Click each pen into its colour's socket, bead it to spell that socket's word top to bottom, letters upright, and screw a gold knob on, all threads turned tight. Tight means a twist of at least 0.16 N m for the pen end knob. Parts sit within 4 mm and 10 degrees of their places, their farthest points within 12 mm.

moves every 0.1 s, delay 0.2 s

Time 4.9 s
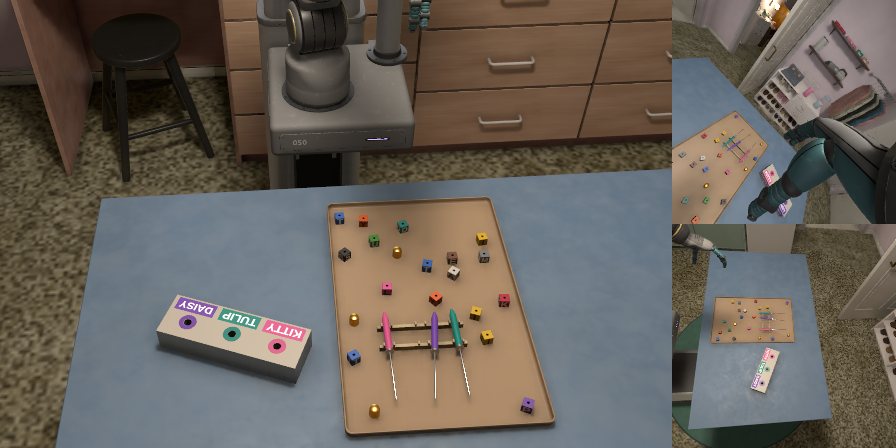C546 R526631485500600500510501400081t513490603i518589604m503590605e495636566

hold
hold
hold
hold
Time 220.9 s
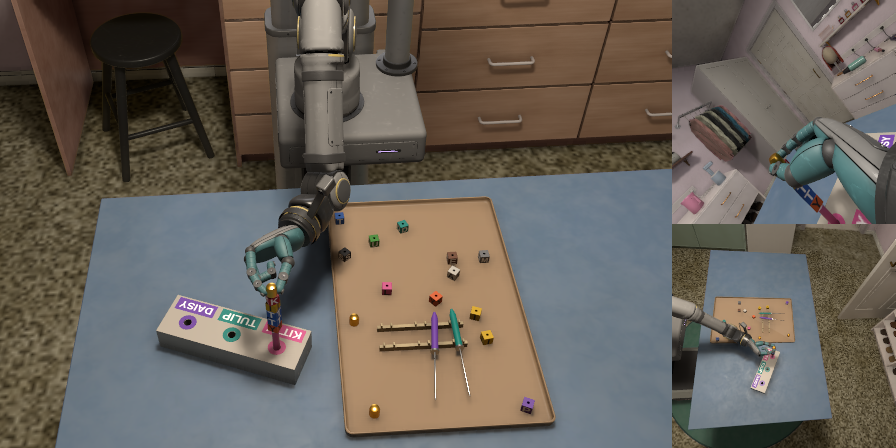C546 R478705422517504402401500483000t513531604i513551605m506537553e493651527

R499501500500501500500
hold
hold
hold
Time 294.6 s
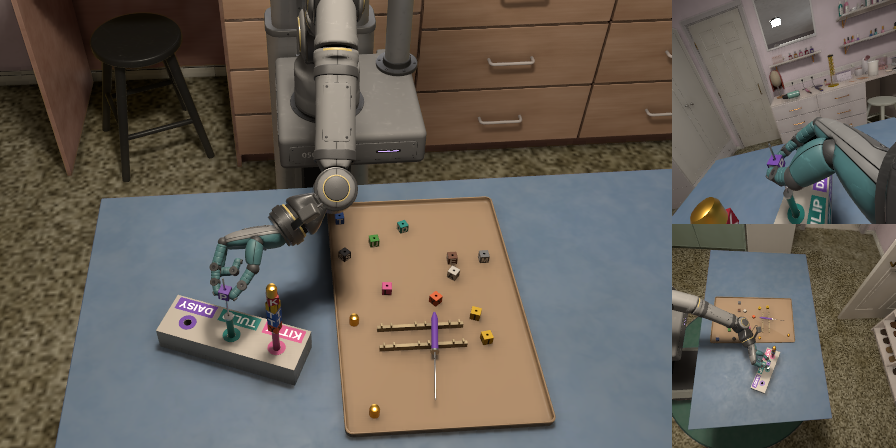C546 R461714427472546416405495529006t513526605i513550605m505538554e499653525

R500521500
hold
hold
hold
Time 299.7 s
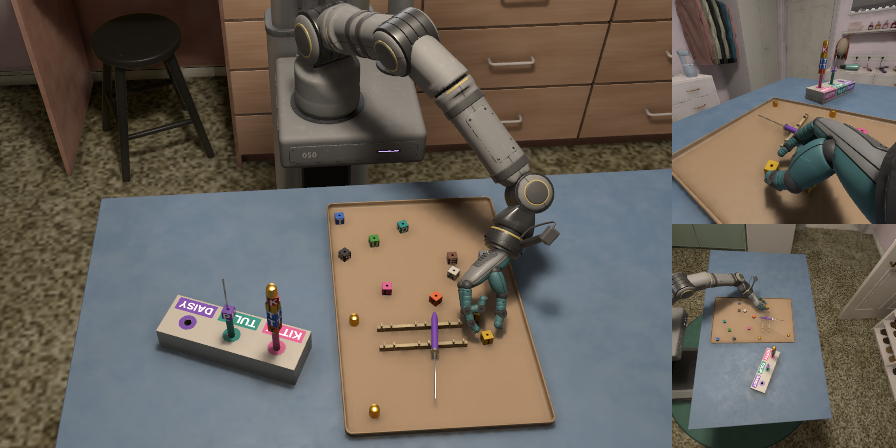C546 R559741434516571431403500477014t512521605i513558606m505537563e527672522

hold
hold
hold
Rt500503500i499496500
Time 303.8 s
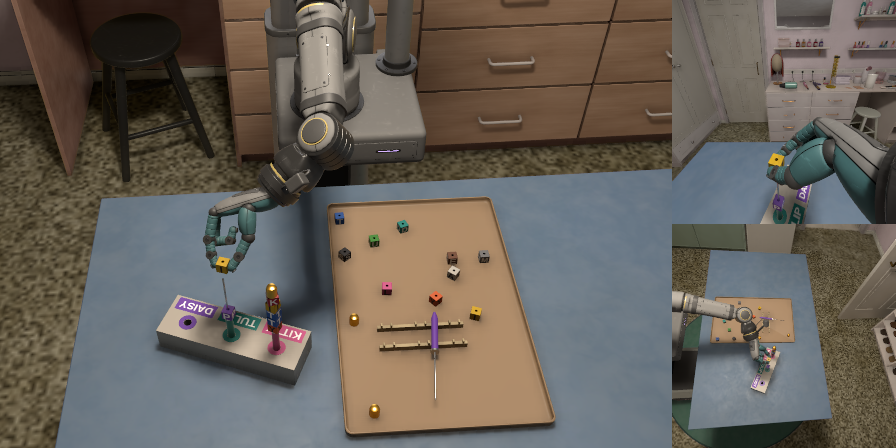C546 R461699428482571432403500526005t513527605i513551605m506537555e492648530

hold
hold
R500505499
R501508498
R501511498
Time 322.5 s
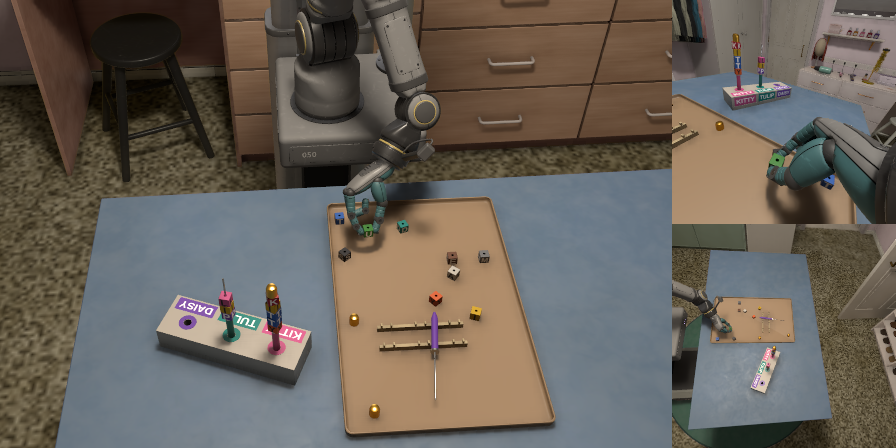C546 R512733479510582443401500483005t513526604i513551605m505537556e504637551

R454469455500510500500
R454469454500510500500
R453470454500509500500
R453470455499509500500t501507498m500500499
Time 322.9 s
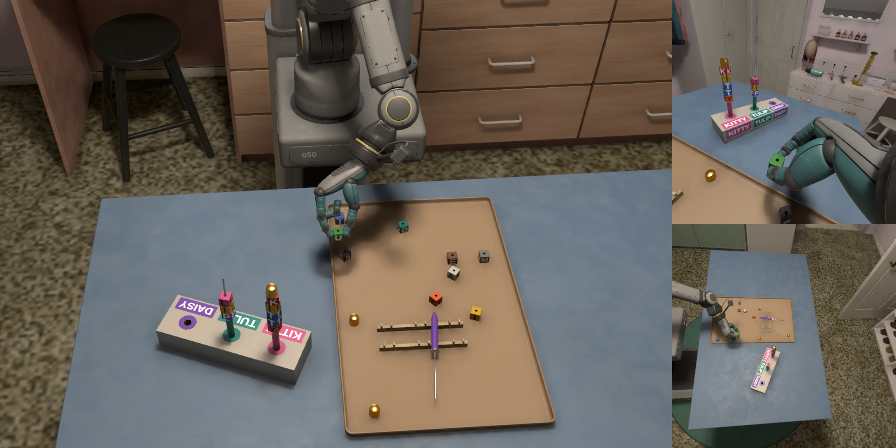C546 R498722465504582443400500493005t513526604i513551605m505537556e500636552

R453470455499509500500
R453470455499510501500t501508498i500493498m500500499
R454470455500509501500t501509498i501491498m500500499
R454470455500509501500t501510497i501490497m500501498
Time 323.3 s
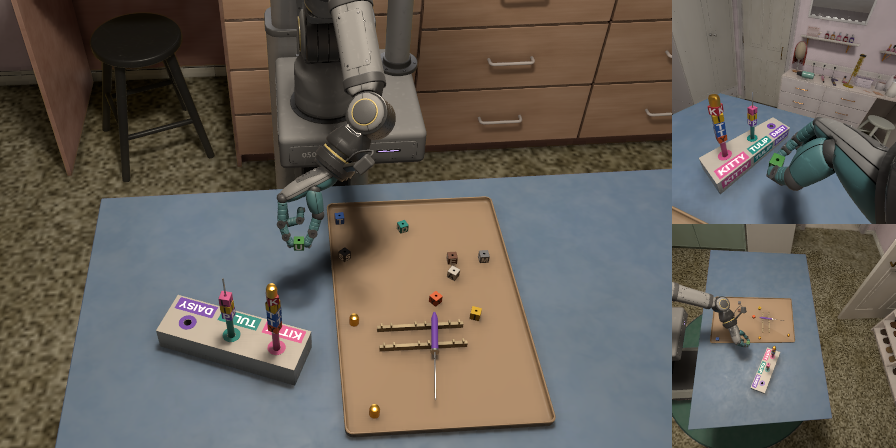C546 R484712451499582443400500503005t513527604i513551605m505537555e498638547

R455472456500509500500t502511496i502488496
R457475458499509500500t502512496i502487495
R463484463499508500500
R472496472t501512496
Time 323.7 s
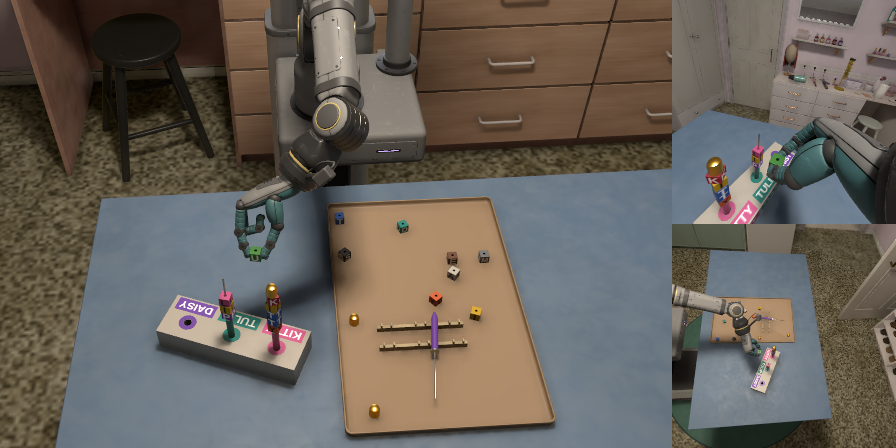C546 R470702436493582444401500513004t514528604i513551605m505538553e495643537

R481504482499503500500i502488496
R490506491
Rt500510497i502490497
Rt500506498i501494498
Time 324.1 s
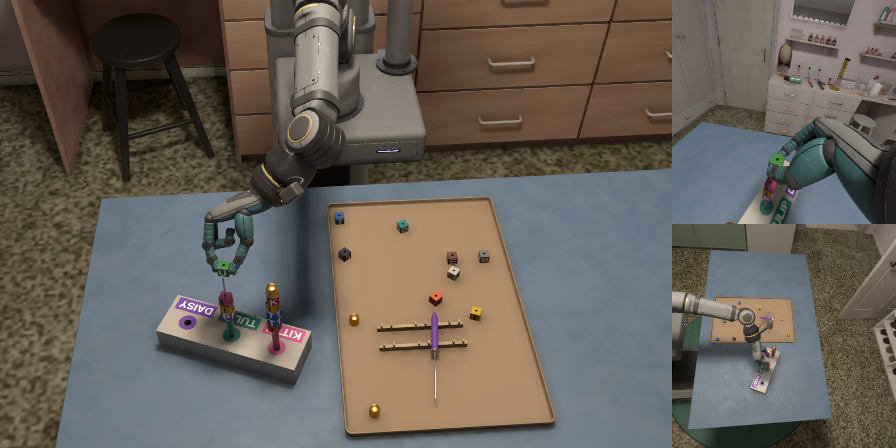C546 R461701427489582444402500519004t514528604i513550605m505538553e492650528

Rt500505499i501495499
Rm500499501
hold
hold
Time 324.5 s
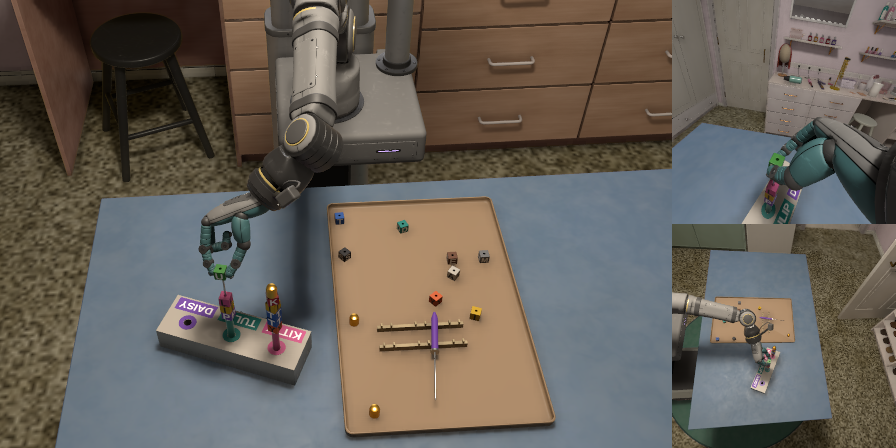C546 R461701427489582444402500519005t514527604i513551606m505538553e492650527

hold
R500501501
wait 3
R500504501
R500507502
R500511502
R499513501
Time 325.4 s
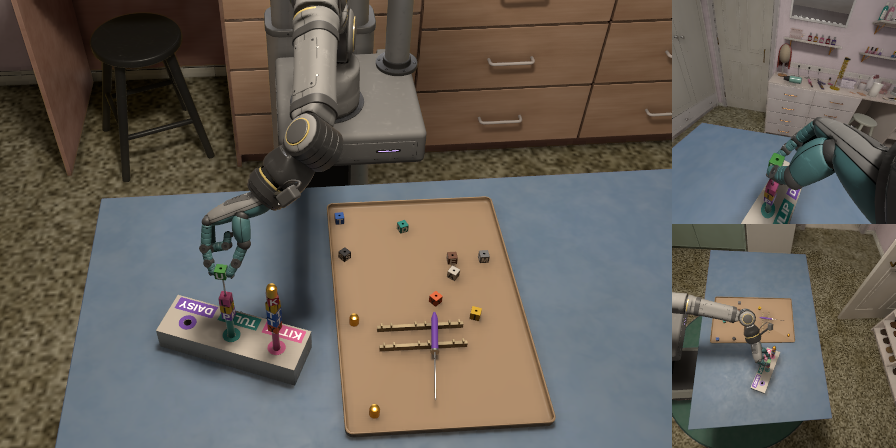C546 R461701427489582444402500519005t514527604i513551606m505537554e492650528

R499518500
R499521500
R500524500
R500523500
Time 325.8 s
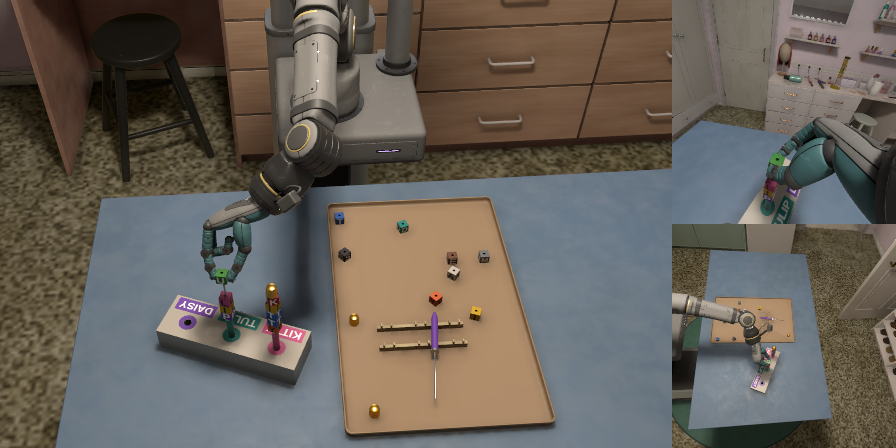C546 R461704428489582444402500519005t514527604i513551606m505537554e492650527

R500518500
hold
hold
hold
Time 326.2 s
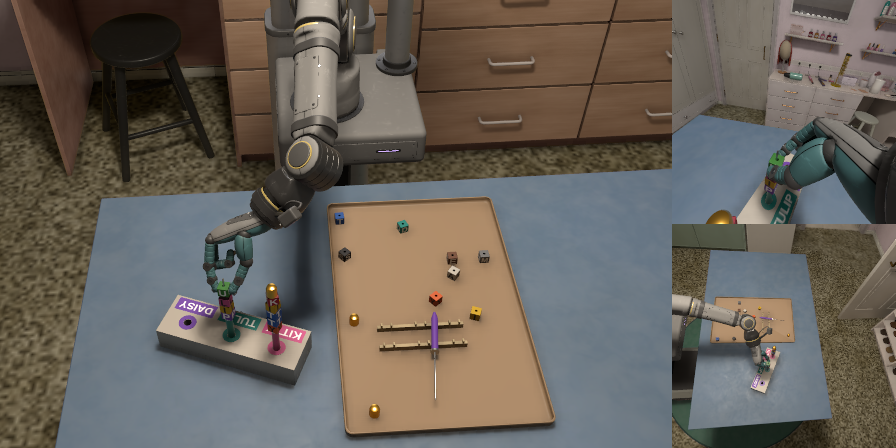C546 R461711428489582444402500519005t514527604i514551606m505537554e493652526

hold
Rt500503499i500497499
Rt499500500i500499500
Rt500499500i500501500
Rt500498500i500502500
Rt500498500i500502500
Rt500497500i500503500
Rt500496500i500505500m500500502
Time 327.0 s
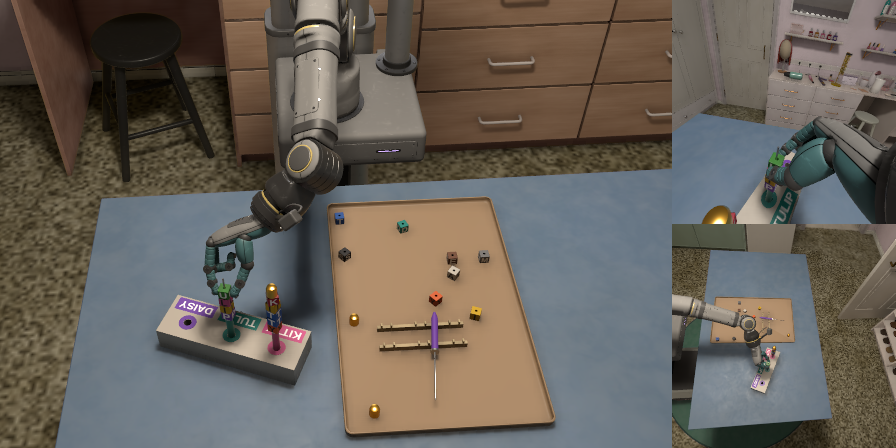C546 R461712428489582444402500519008t514525605i513553606m505537554e493652526

Rm500500504
Rt499498500i499502500m500499506
Rm500499506
Rm500500502
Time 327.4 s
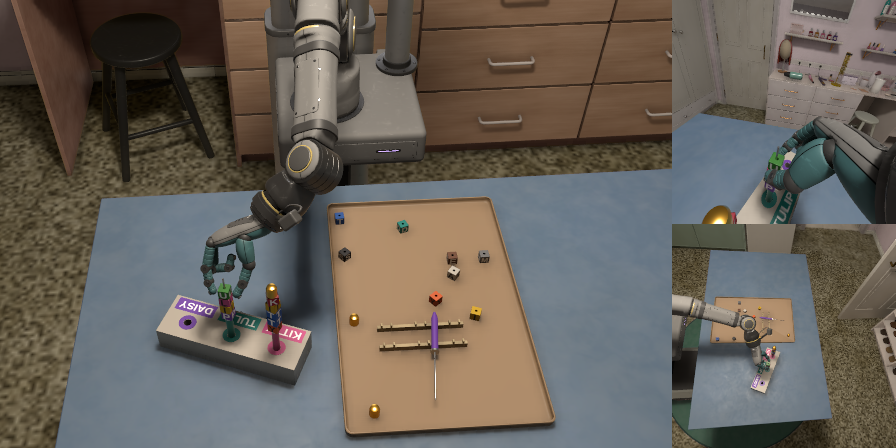C546 R461712428489582444402500519014t513521605i513558606m505537557e493652526

Rm500500502
R501499505500501500500
R503496513500502500500m500500502
R510495525500506501500
R518497538499511501500
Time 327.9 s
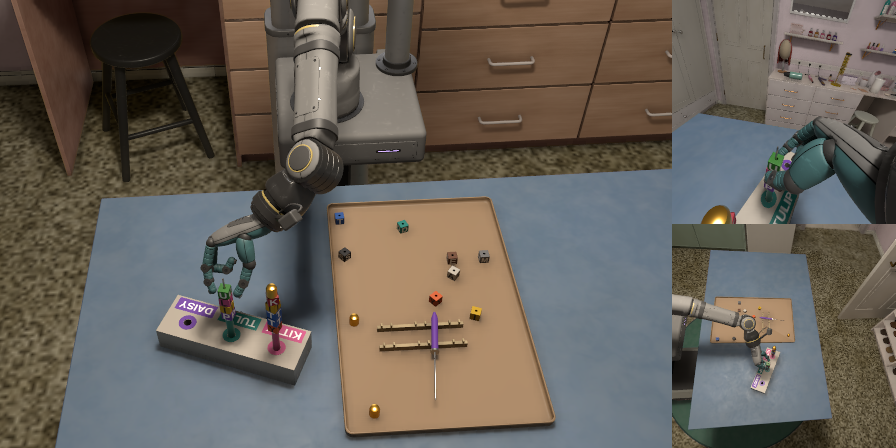C546 R461712428489582444402500520014t513521605i513558606m505536561e493652526

R526503546498516502500
R530509548498520502500
R533514547498523503500
R534517545498525503500
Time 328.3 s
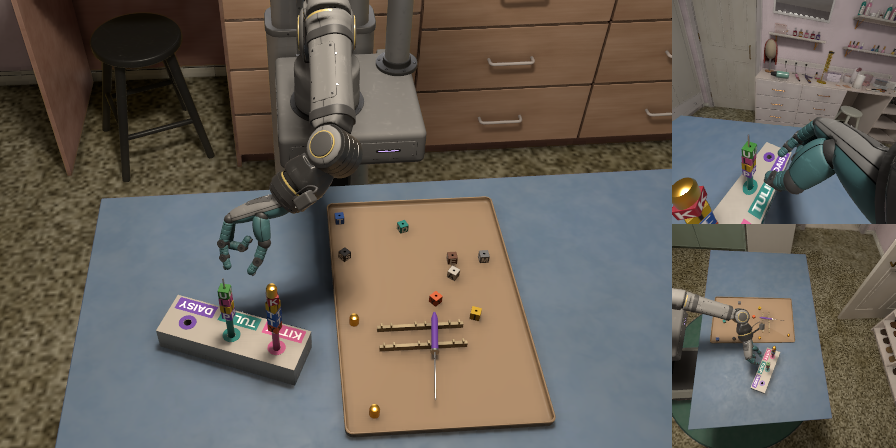C546 R466711440481581444405499531014t513521605i513558606m505536562e495647531

R534518544498526503500
R534519543498526503500
R535519543498526503500
R535520543498525503500
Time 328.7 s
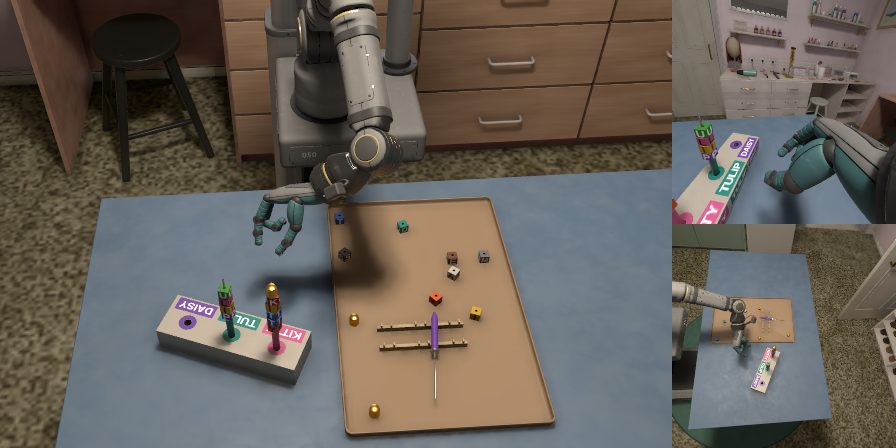C546 R476715454465579449416498554014t513521605i513558606m505536562e501646533

R535520543498525503500
R534520543498526502500
R534519543498526502500
R534519543498526502500
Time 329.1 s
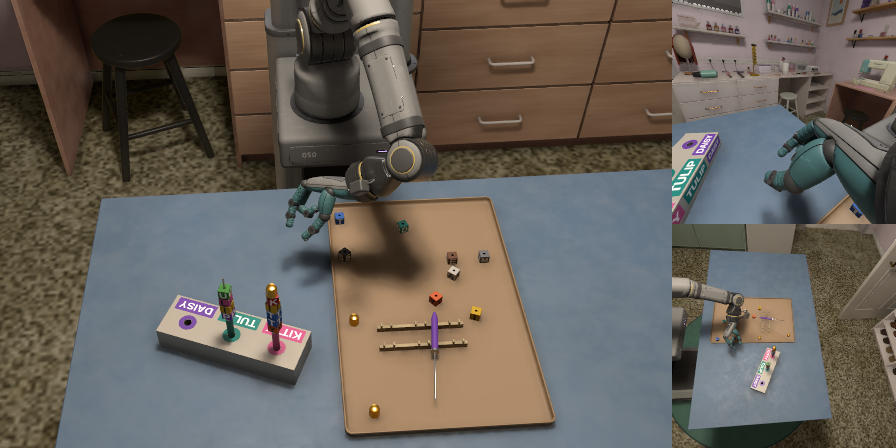C546 R486721468450576458434497575014t513521605i513558606m505536562e506648532

R534519543498526503500
R534520543498526503500
R533521541498525503500
R531523539498524502500
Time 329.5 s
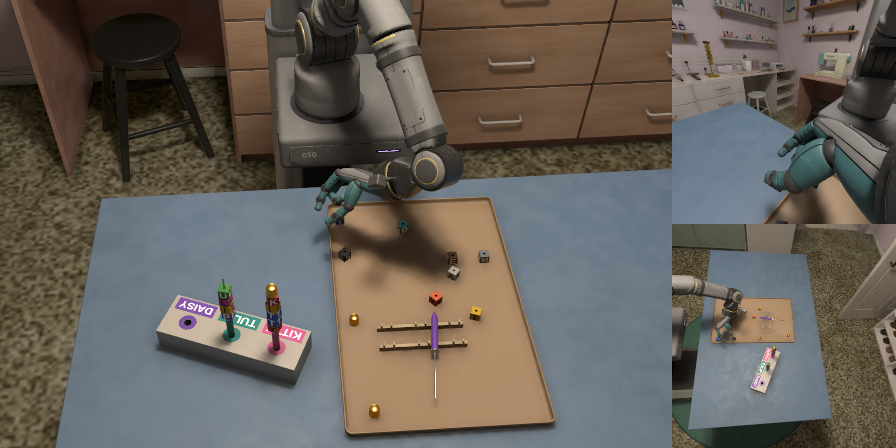C546 R497726482438573472457498590014t513521605i513558606m505536562e510651530

R526525533498520501500
R518526524499515501500
R511522515
R505515508500505500500
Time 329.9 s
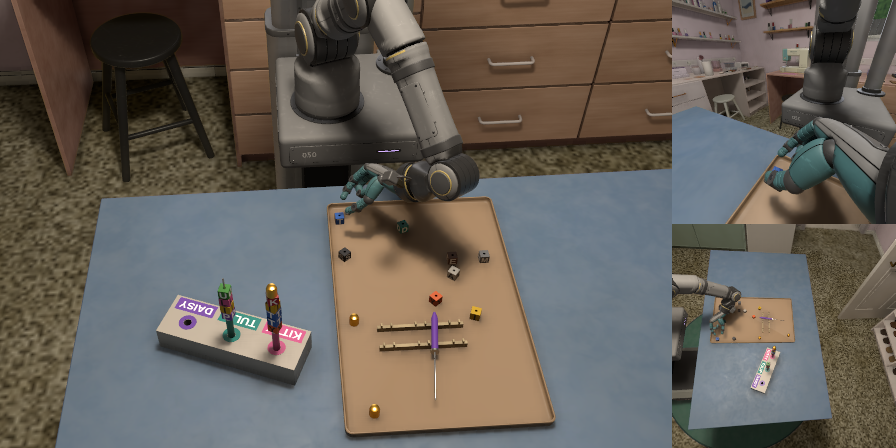C546 R506733495431571486480500598014t513521605i513558606m505536562e514654528

hold
hold
hold
hold
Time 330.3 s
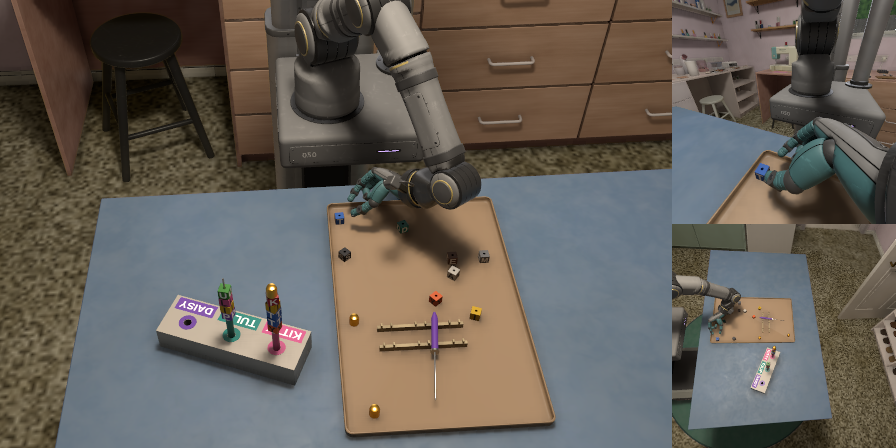C546 R508737498430571490486500599014t513521605i513558606m505536562e515656526

R494504498
R489508497
R485512496e499502498
R484516496
R488517497
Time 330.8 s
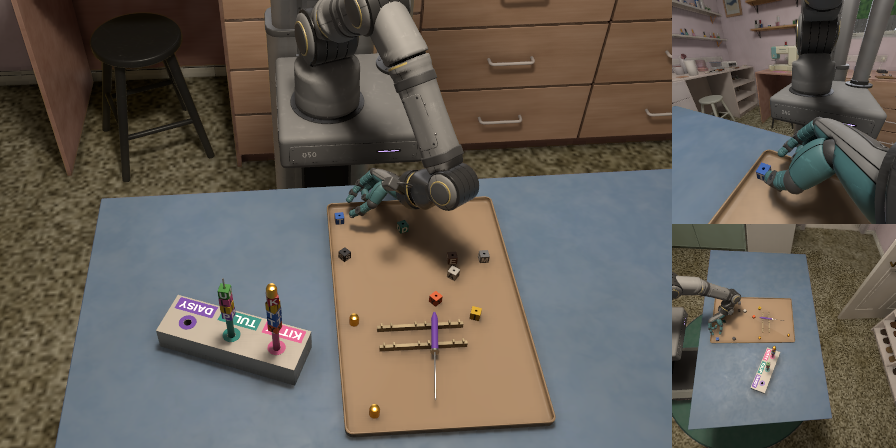C546 R506739497430571490486500599014t513521605i513558606m505536562e515657525

R491517498500501500500
hold
R498507499
hold
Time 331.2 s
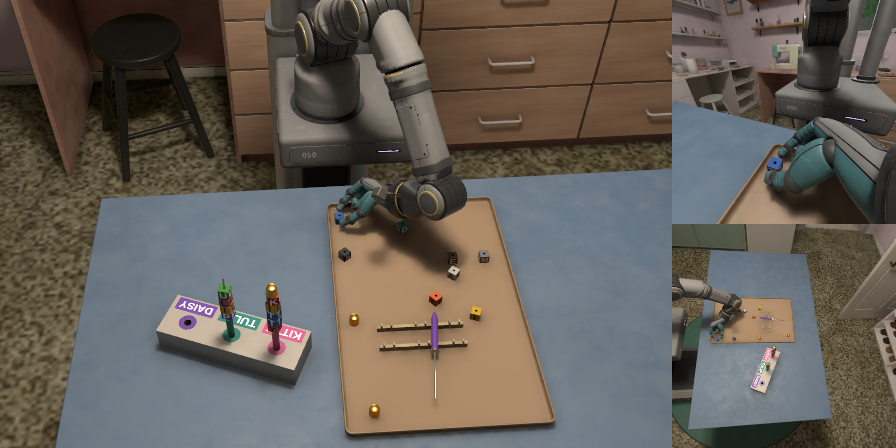C546 R503743496430571491487500599014t513521605i513558606m505536562e515659524

hold
hold
Rt500503500i500495500
Rt500505500i500493500
Rt500505500i501492499
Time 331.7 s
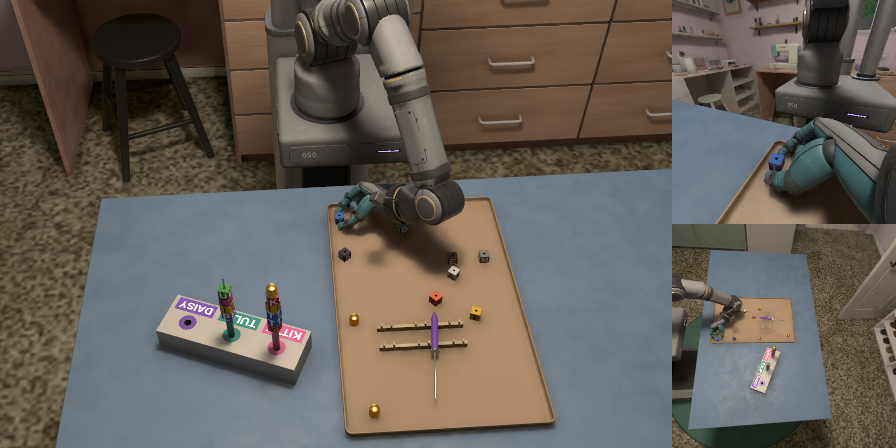C546 R502744496430571491487500599013t513521605i513557606m505536562e515660523

R499502500t500505500i501492499
Rt500505500i501493500
Rt500504499i500496499
Rt500508497i501492496m500500498
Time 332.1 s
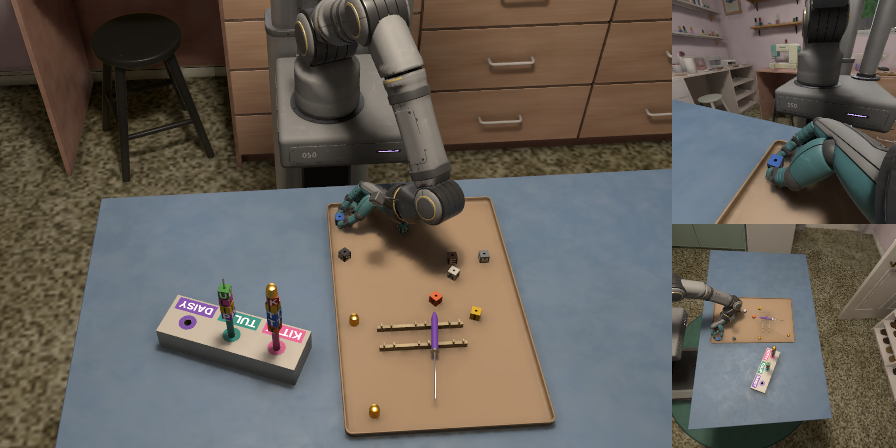C546 R502744496430571491487500599006t513525605i513550606m505536562e515660523

Rt501513495i502487494m500500497
Rt501512496i502489496
Rt500507498i501494498m500500497
R499499500t500506499i501495499
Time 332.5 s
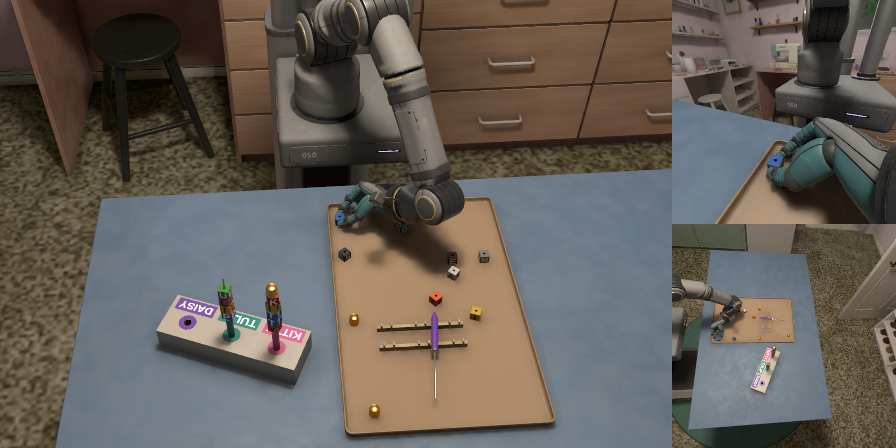C546 R502744496430571491487500599004t513526604i513549605m506536560e515660523

R499491499500498500500m500500497
R497481496500496500500
R492469488500492500500i501494498m500500498
R486461479500487500500
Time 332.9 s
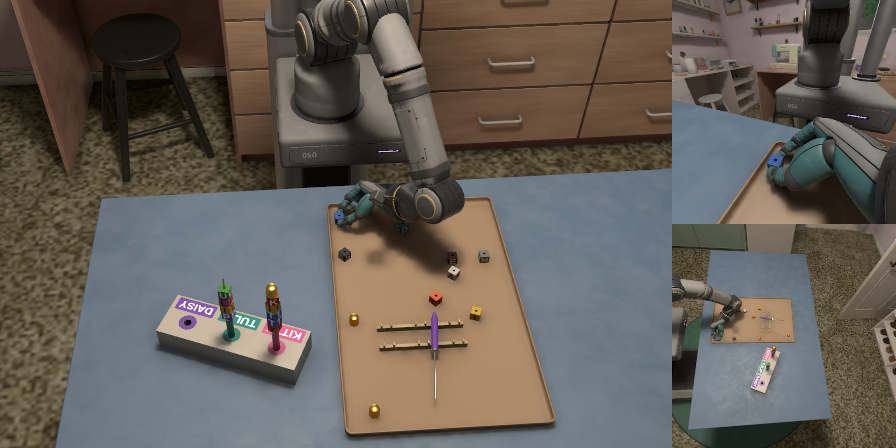C546 R502743496430571490486500599005t513526605i513550606m506537557e515659524

R479460469500482500500
R473464461500478500500t501507498i501493498m500501499
R470468456500476501500t501509497i501492497m500501498
R469471454500475501500t501510497i501490497
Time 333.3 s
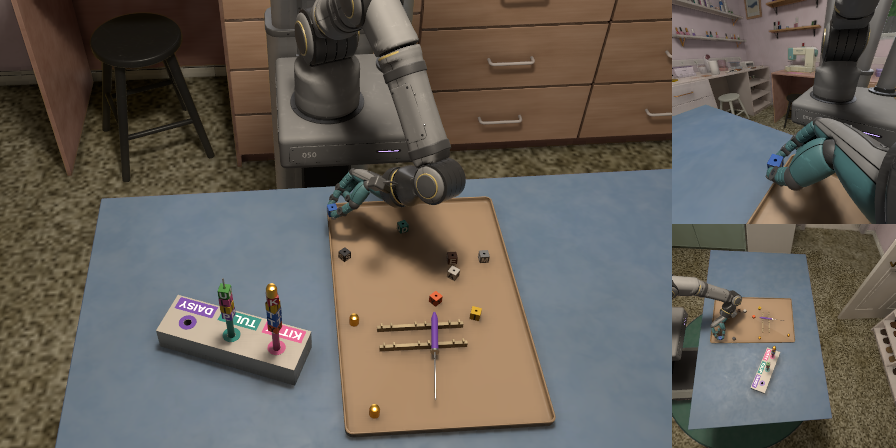C546 R498731489432571480472500596005t513526605i514550606m506537556e513654528

R469472454500475501500t501511497i502489496m500500498
R468472453500475500500t501512496i502488495
R468473453500475500500t501513496i502487495
R467473453500475501500
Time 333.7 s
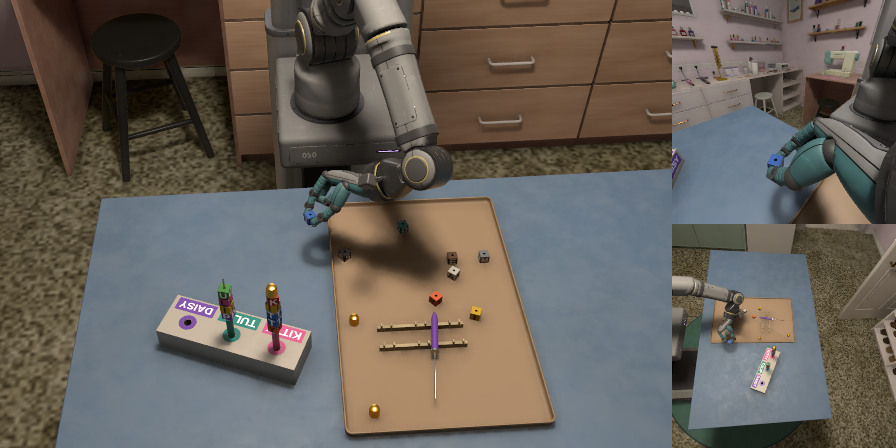C546 R489722474440571463448500585005t513526604i514549605m506538553e509650530

R468473453499474501500
R468473453499474501500
R467473453499474500500
R467473452500475500500
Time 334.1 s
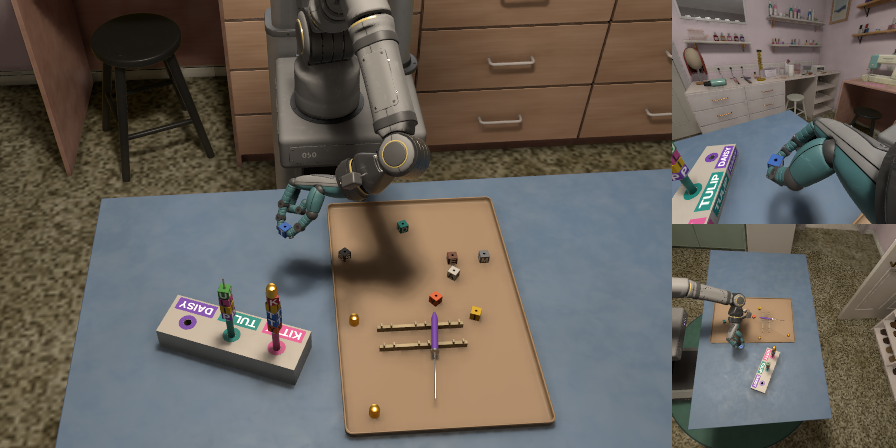C546 R480713459452571449427500568005t513526604i513549605m506537553e505647532

R467473452500475500500
R468474453500475500500
R469477455499475500500
R471482458499477500500
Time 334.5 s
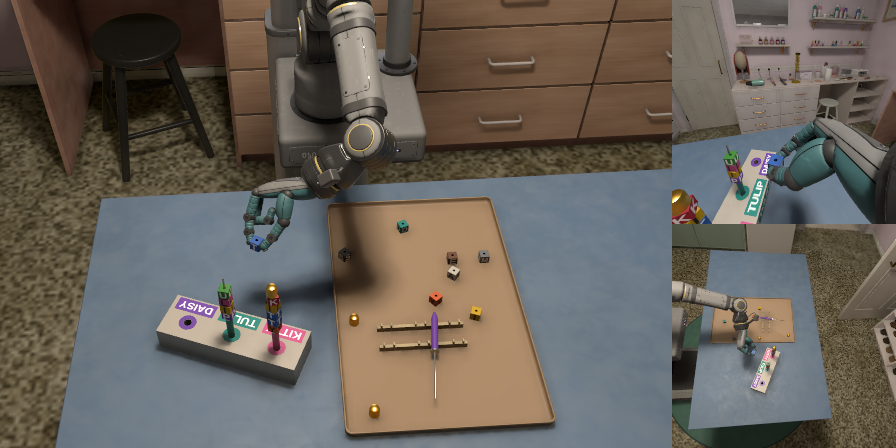C546 R470704443467571438411500546005t513526604i513549605m506537553e500646534

R477493466499482500500
R483504475500487500500
hold
R495507493t501511497i502490497
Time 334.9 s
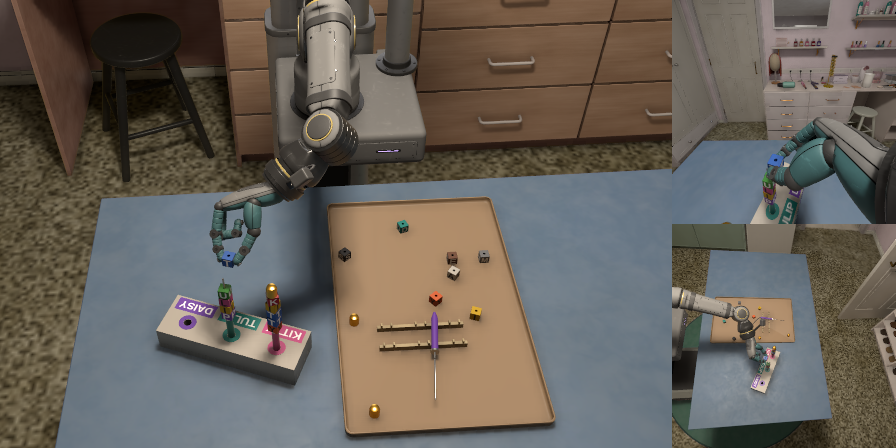C546 R462699430483571432403500524005t513526604i513549605m506537553e495646533

R499504498499498500500t501507498i501494498
Rt501505498i501495498
Rm500500501
R500501500t500505499
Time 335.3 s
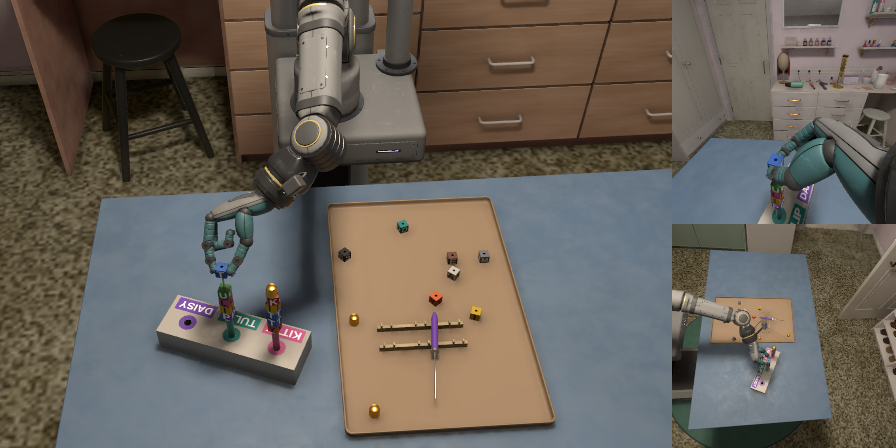C546 R461701428486571431402500520005t513526604i513550605m506537553e494647531

R499503499
R499506499
R499510499
R499513500
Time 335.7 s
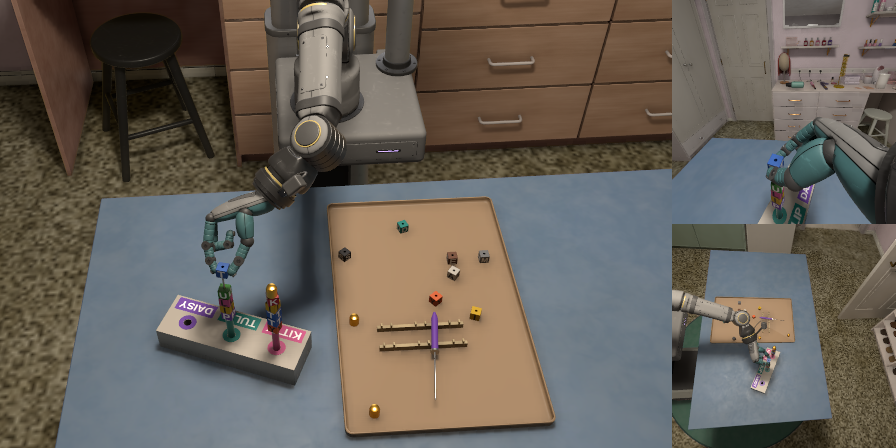C546 R461701428486570430402500519006t513525604i514550605m506537554e494647532

R499516500
R499519500
R499518500
R500513500
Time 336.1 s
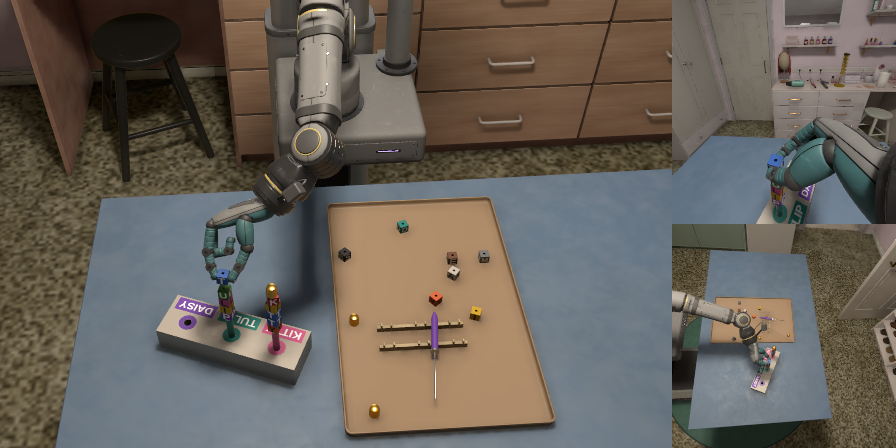C546 R461704427486570430402500519006t513525604i514550605m506537554e494648531

hold
hold
hold
hold
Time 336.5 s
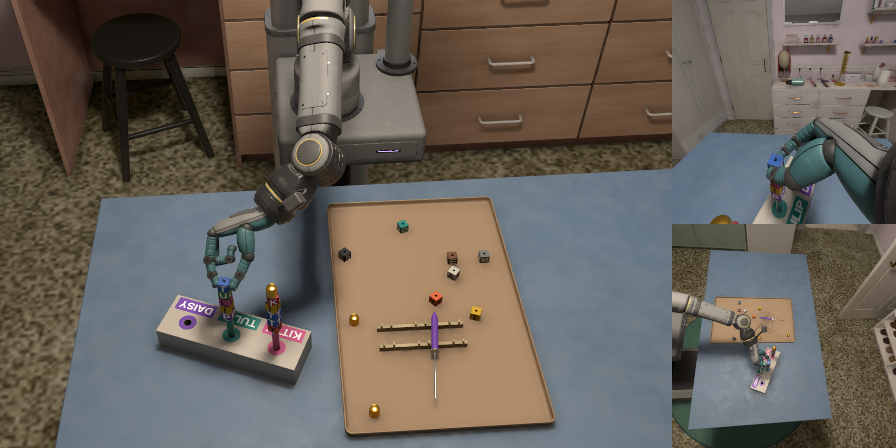C546 R461708427486570430402500519006t513526604i514550605m506537554e494649529

Rt500503499i500497499
Rt500499500i500499500
Ri500501500
Rt500498500i500502500
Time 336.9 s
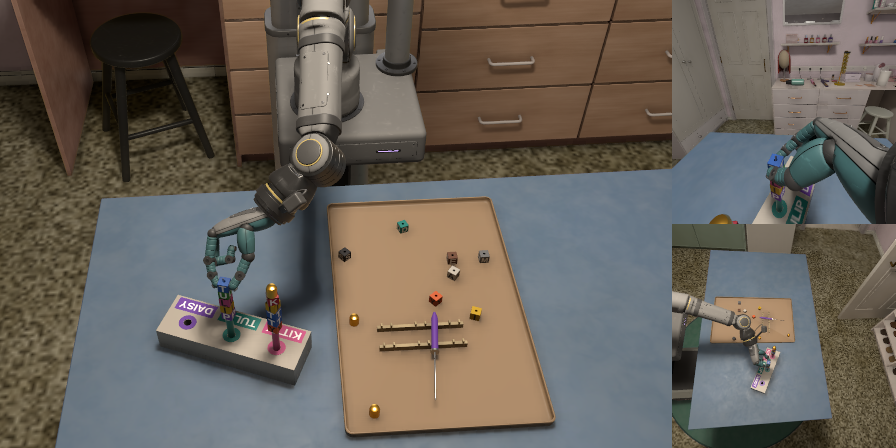C546 R461708427486570430402500519006t513525604i513550605m506537554e494649529

Rt500498500i500502500
Rt500497500i500503500
Ri500504500m500500502
Ri500504500m500501503
Rm500500505
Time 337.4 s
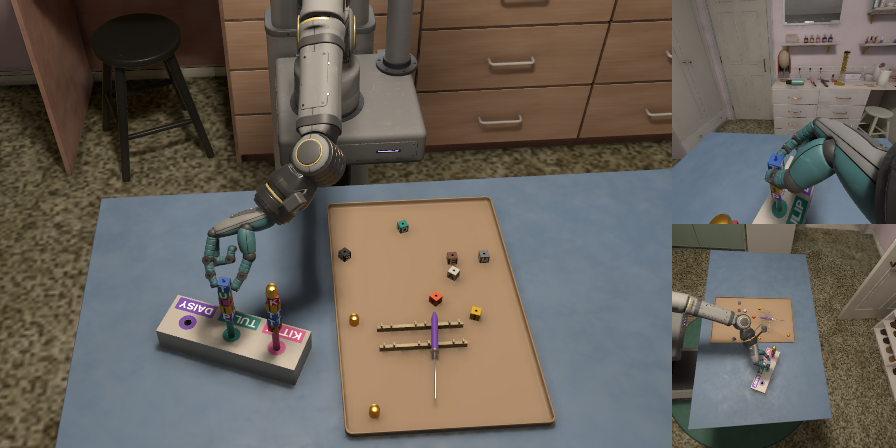C546 R461708427486570430402500519011t513522604i513554605m506537554e494649529

Ri499502500m500500505
Rm500499504
Rm499500502
R502500505m499500502
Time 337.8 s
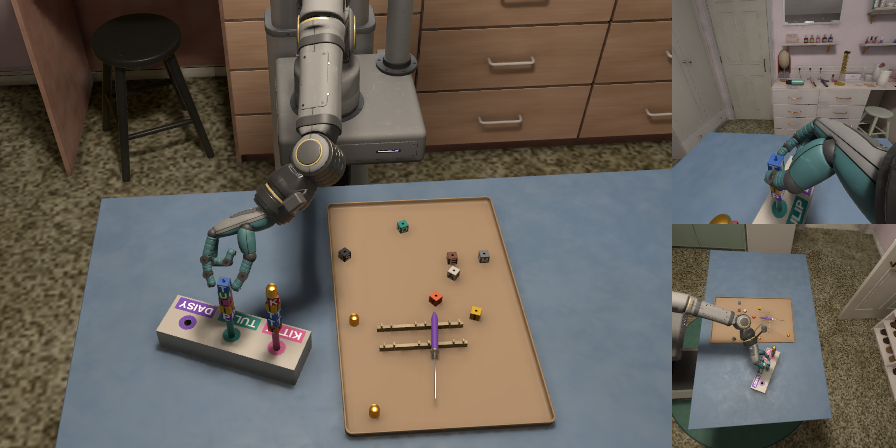C546 R461708427486570430402500519014t513521604i513557605m506537559e494649529

R506497513500501500500
R517500521499503500500
R532507527497507501500m500500501
R547518526496510501500
R557527523495512502500
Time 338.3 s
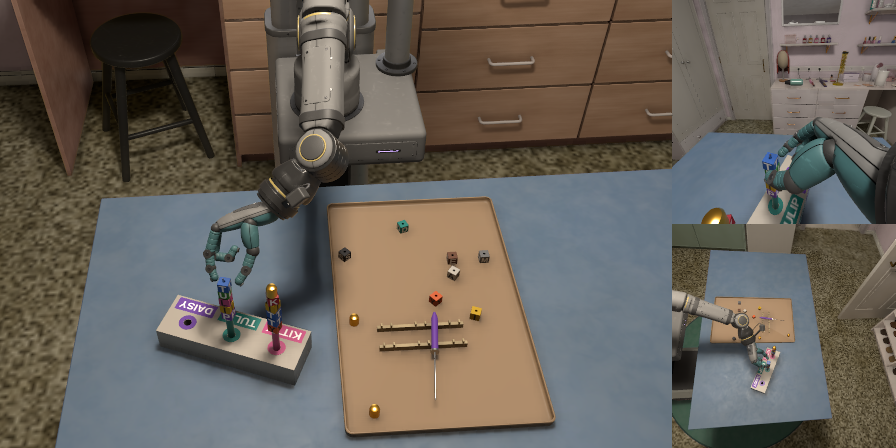C546 R462707431485570430402500520014t513521604i513558605m505537562e495647532

R562534518495513502500e531513488
R564538516494513503500
R565539514494514503500
R565540514494514503500
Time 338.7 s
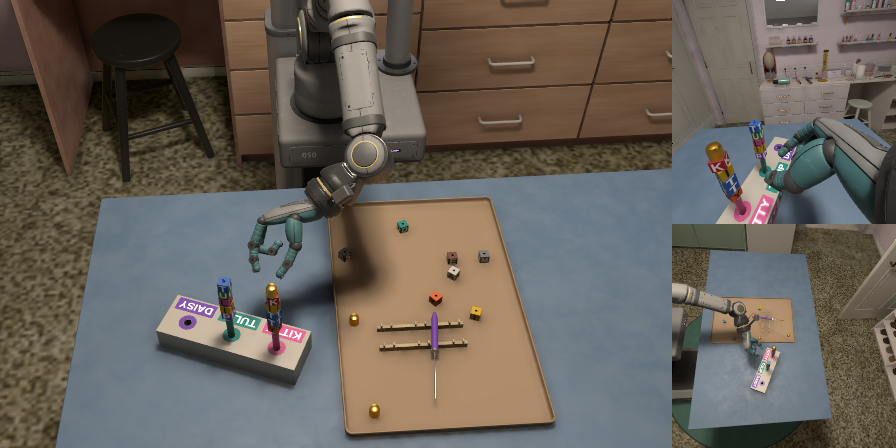C546 R481715439475566429406500533014t513521604i513558605m505537562e505649530

R562540513495514502500
R558541512495512502500
R548540511496510501500
R534536508497507501500
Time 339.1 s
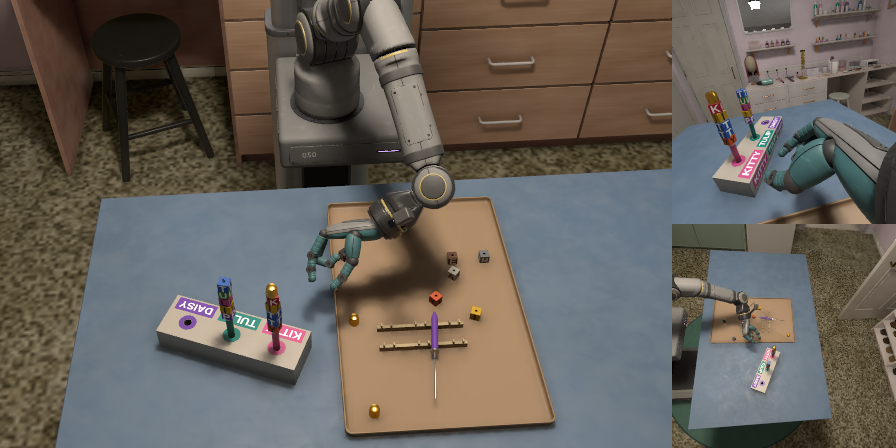C546 R498725443463561430411499546014t513521604i513558605m505537562e514657525

R520528505
R509517502499502500500
hold
hold
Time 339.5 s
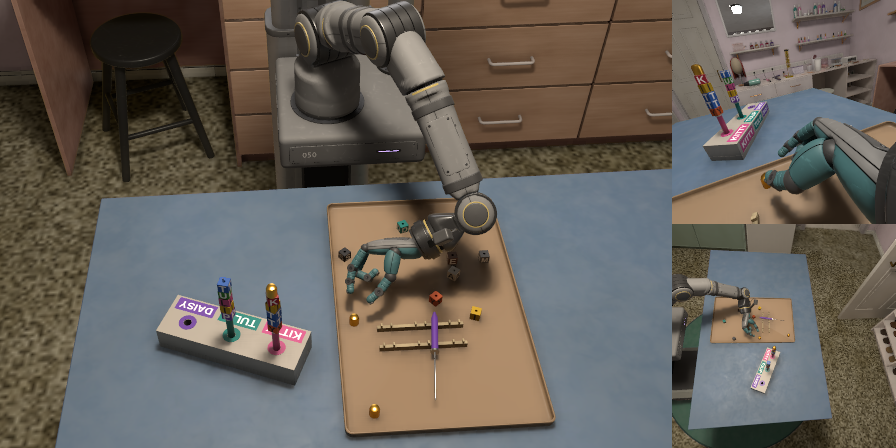C546 R511737446456558431416500554014t513521604i513558605m505537562e522668520

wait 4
R498501499
hold
hold
R496503495
